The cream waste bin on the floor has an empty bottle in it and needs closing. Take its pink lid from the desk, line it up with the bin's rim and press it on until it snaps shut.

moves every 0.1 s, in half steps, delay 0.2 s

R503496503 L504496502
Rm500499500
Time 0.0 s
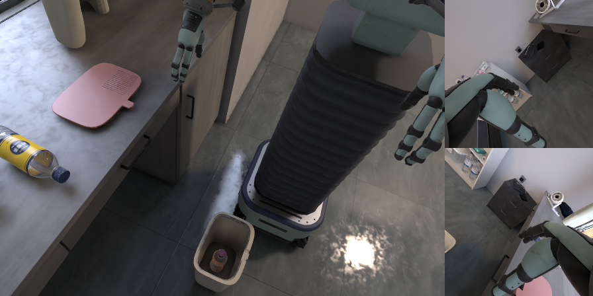C553 R498611388500600500462500407080t513490603i518589604m503590605e498525471 L573567314500600500538500593081t513510603i518411604m503411605e653497337

Ri498500500m500484499
Ri496500500m500463488
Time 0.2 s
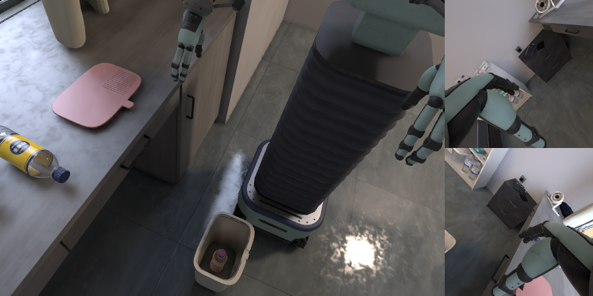C553 R498611389500600500462500407080t513490603i518589604m503589605e498525471 L573567314500600500538500593081t513510603i518411604m503411605e653497337

Ri496500500m501453468
Ri497500500m502464463
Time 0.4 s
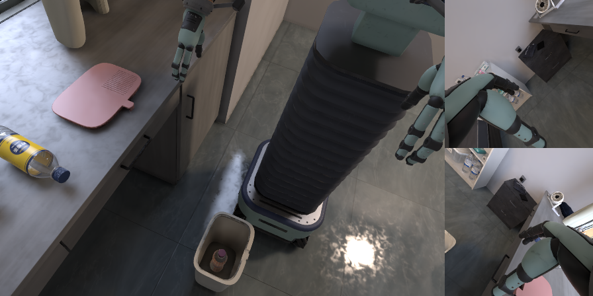C553 R498611389500600500462500407078t513490603i516589604m503572603e498525471 L573567314500600500538500593081t513510603i518411604m503411605e653497337

Rm501484473
Rm501496488
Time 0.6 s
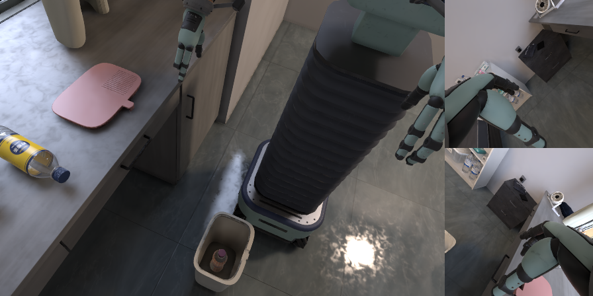C553 R498611389500600500462500407062t513490603i514589604m504541577e498525471 L573567314500600500538500593081t513510603i518411604m503411605e653497337

Rm500499494
Rm500500496
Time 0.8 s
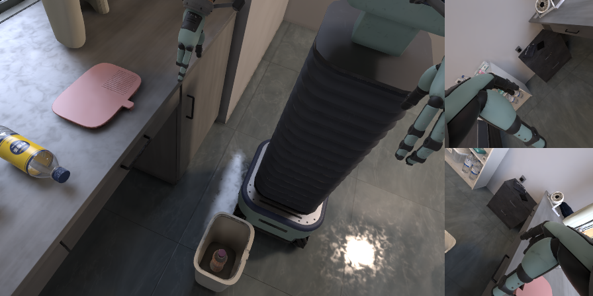C553 R498611389500600500462500407060t513489603i513589604m505537567e498525471 L573567314500600500538500593081t513510603i518411604m503411605e653497337

R493502504t500506501i500495501m500500497e498508504
R477510507t500511501i500489501e499522514
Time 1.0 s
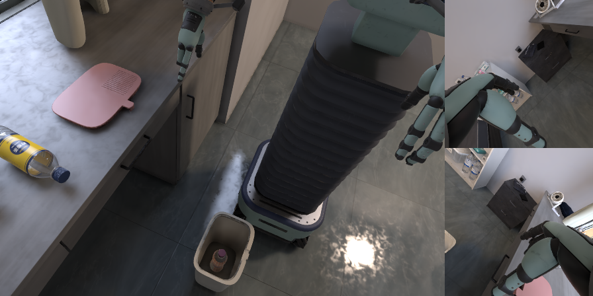C553 R498611389500600500462500407060t513489603i513589604m505536564e498525471 L573567314500600500538500593081t513510603i518411604m503411605e653497337

R458520509t500512501i500487501e498530513
R441534514t500512500i500487500 L501498502
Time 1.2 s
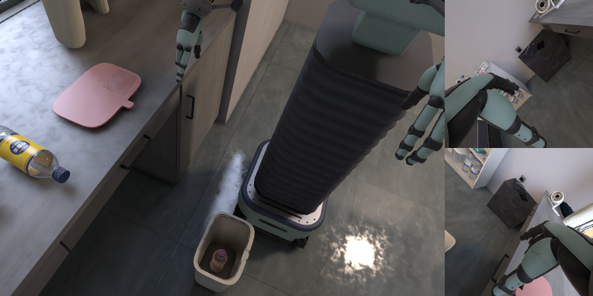C553 R495612389500600500462500407052t513495604i513583605m505537563e498527472 L573567314500600500538500593081t513510603i518411604m503411605e653497337

R426542515t500512500i500488500
R421550518498498501500t500505500i500495500
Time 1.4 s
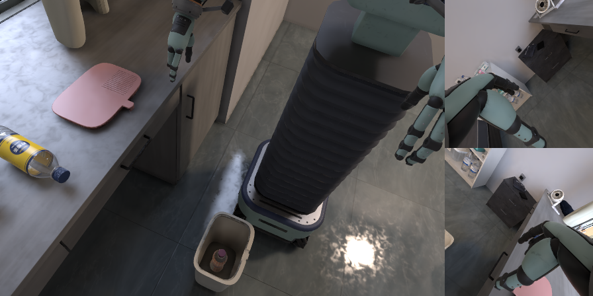C553 R488616390501600500462500407040t513502605i513575605m505537562e497531473 L573567314500600500538500593081t513510603i518411604m503411605e653497337

R418556518t501517498i501483498m500500498
R419560516t500504500i500498500m501500500
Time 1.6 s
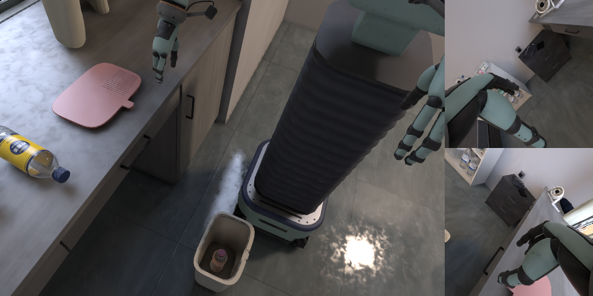C553 R482621392501600500463500407032t513508605i513569605m505537562e497533473 L573567314500600500538500593081t513510603i518411604m503411605e653497337

R425558514t500511499i500489499m500500499
R432554513501498502500t499496501i499506501m500500501e498566488
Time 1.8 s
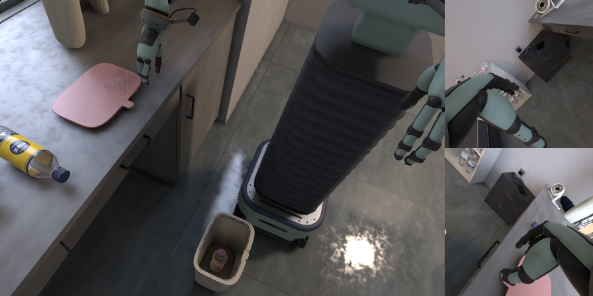C553 R470629394501600500463500407020t513516604i514561605m505537561e495541472 L573567314500600500538500593081t513510603i518411604m503411605e653497337

R445546513e503568495
R458534512500500503500e503556492
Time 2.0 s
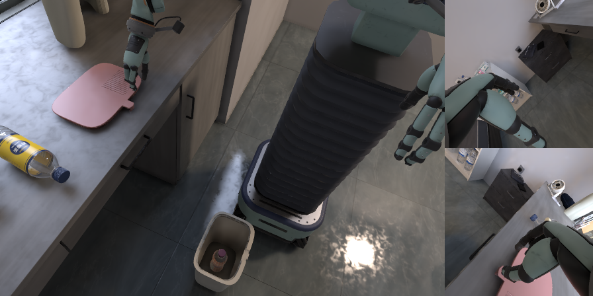C553 R464634395501600500463500407018t513517604i513560605m505537562e495544470 L573567314500600500538500593081t513510603i518411604m503411605e653497337

R475518508
R493504504
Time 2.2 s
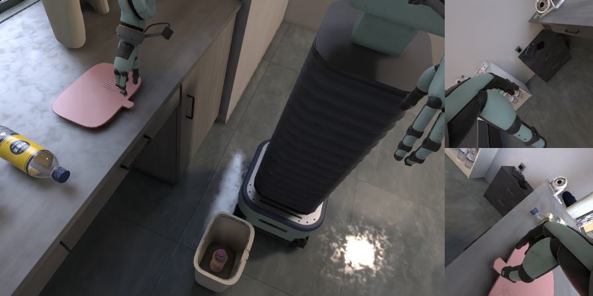C553 R457640396501600500464500407025t512513605i513566606m505537562e495554469 L573567314500600500538500593081t513510603i518411604m503411605e653497337

hold
hold
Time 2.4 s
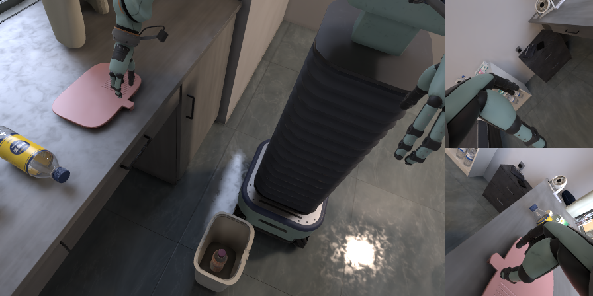C553 R456641396500600500464500407026t512512605i513566606m505537562e496556469 L573567314500600500538500593081t513510603i518411604m503411605e653497337

hold
hold
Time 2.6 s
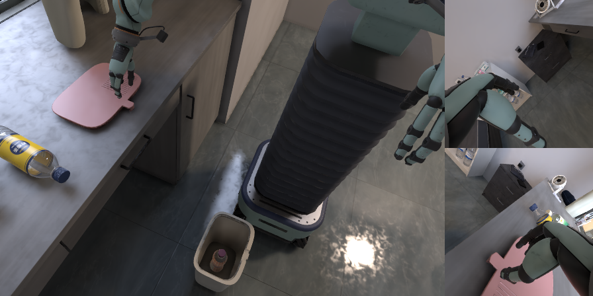C553 R456641396500600500464500407026t512512605i513566606m505537562e496556469 L573567314500600500538500593081t513510603i518411604m503411605e653497337

hold
R505494503
hold
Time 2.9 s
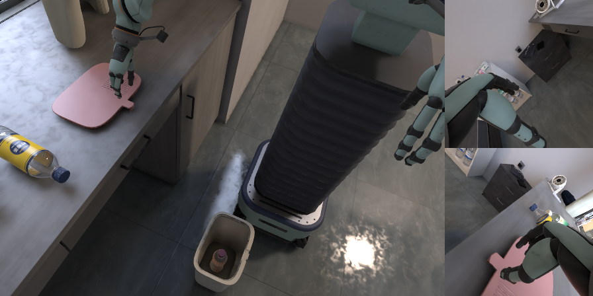C553 R456641396500600500464500407026t512512605i513566606m505537562e496556469 L573567314500600500538500593081t513510603i518411604m503411605e653497337

R504494502
hold
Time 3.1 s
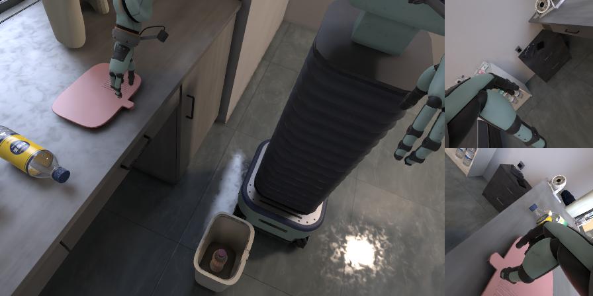C553 R456641396500600500464500407026t512512605i513566606m505537562e496555469 L573567314500600500538500593081t513510603i518411604m503411605e653497337

hold
R502508499
R502522499
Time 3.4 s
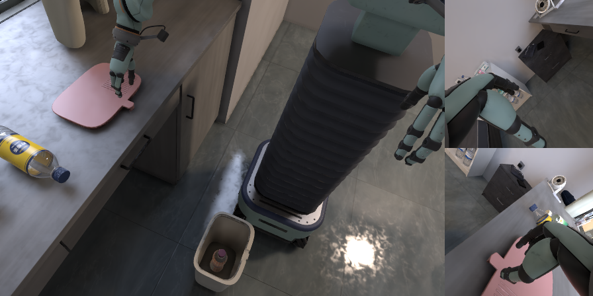C553 R456641396500600500464500407026t512512605i513566606m505537562e496555469 L573567314500600500538500593081t513510603i518411604m503411605e653497337

R503534497500502500500
R502540496
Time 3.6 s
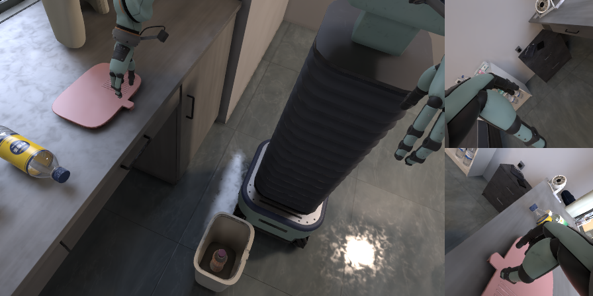C553 R456642396500600500464500407026t512512605i513566606m505537562e496556469 L573567314500600500538500593081t513510603i518411604m503411605e653497337

R500536497
R500526500
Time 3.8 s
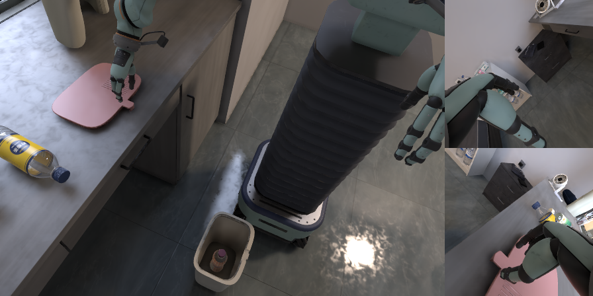C553 R456647396500600500463500407026t512512605i513566606m505537562e497563467 L573567314500600500538500593081t513510603i518411604m503411605e653497337

R501520502
R503516503
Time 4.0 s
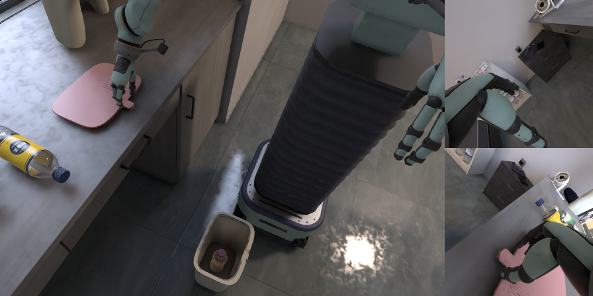C553 R456651396500600500463500407026t512512605i513566606m505537562e497565467 L573567314500600500538500593081t513510603i518411604m503411605e653497337

R501508502
hold
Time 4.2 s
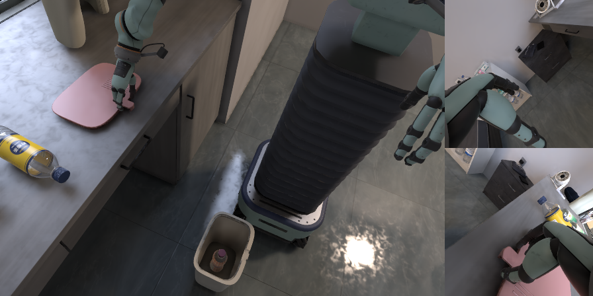C553 R456654396500600500463500407026t512512605i513566606m505537562e498568466 L573567314500600500538500593081t513510603i518411604m503411605e653497337

hold
hold
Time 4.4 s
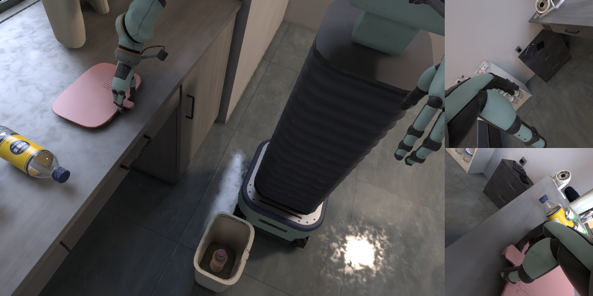C553 R455655396500600500463500407026t512512605i513566606m505537562e498569466 L573567314500600500538500593081t513510603i518411604m503411605e653497337

R504496502t500507500i500495500
hold
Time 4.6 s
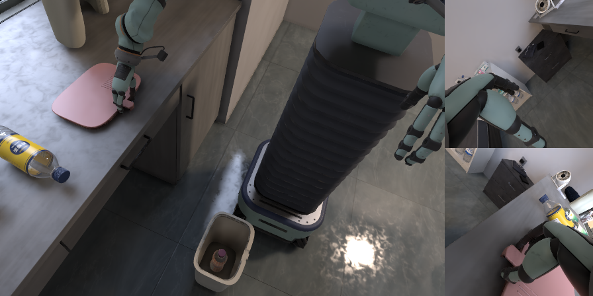C553 R455655396500600500463500407026t512512605i513566606m505537562e498569466 L573567314500600500538500593081t513510603i518411604m503411605e653497337

Rt500507500i500494500
Rt500506500i500494500
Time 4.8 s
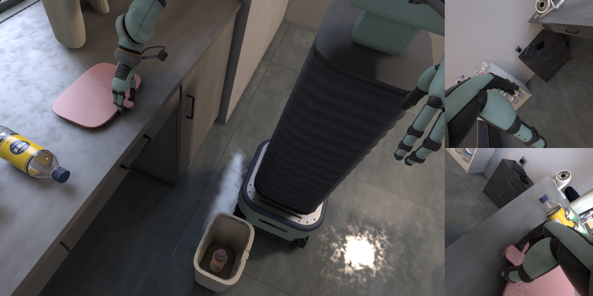C553 R456655396500600500463500407022t512515605i513564606m505537562e498569466 L573567314500600500538500593081t513510603i518411604m503411605e653497337

Rt500506500i500494500
Rt500506500i500494500
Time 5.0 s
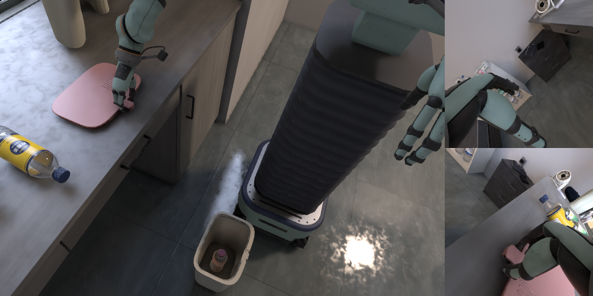C553 R456655396500600500463500407016t513520605i513560606m505537562e498569466 L573567314500600500538500593081t513510603i518411604m503411605e653497337

Rt500505500i500493500
Rt500505498i500494498
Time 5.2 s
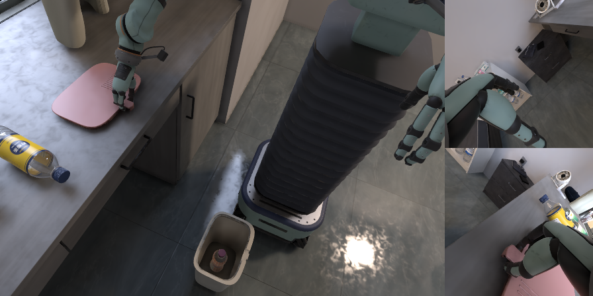C553 R456655396500600500463500407011t513523605i513557606m505537562e498569466 L573567314500600500538500593081t513510603i518411604m503411605e653497337

Rt501514495i502486495m500500498
Rt502522492i504480492m500500497
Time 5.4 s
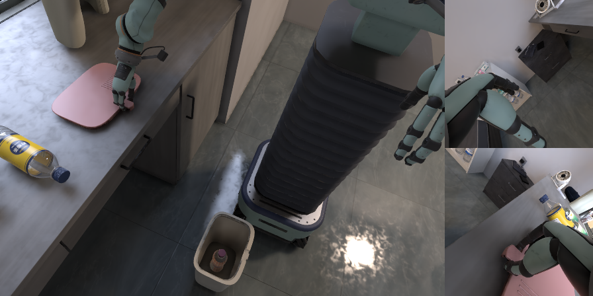C553 R456655396500600500463500407010t513523605i512556606m505537562e498569466 L573567314500600500538500593081t513510603i518411604m503411605e653497337

Rt502520492i503482493
Rm500500497
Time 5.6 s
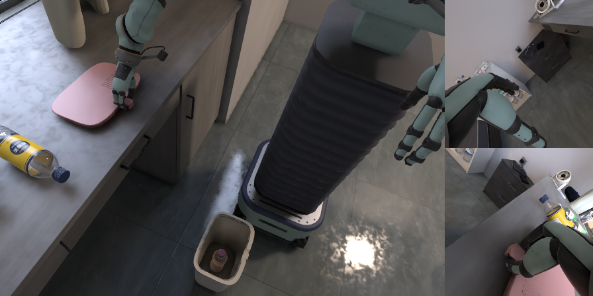C553 R456655396500600500463500407000t513533602i514546602m505537561e498569466 L573567314500600500538500593081t513510603i518411604m503411605e653497337

Rt501512495i501489496
Ri502489496m500500497
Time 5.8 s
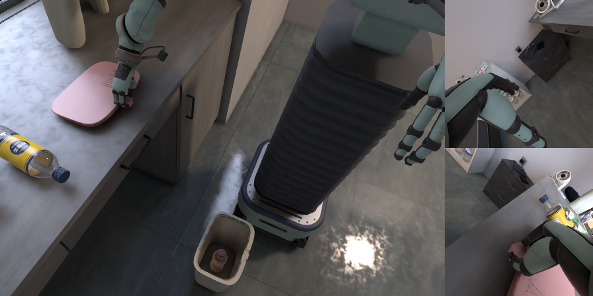C553 R456655396500600500463500407000t513534601i514545602m505537559e498569466 L573567314500600500538500593081t513510603i518411604m503411605e653497337

hold
R503486500501502502500i502488495m500500497
R504470499501502504500
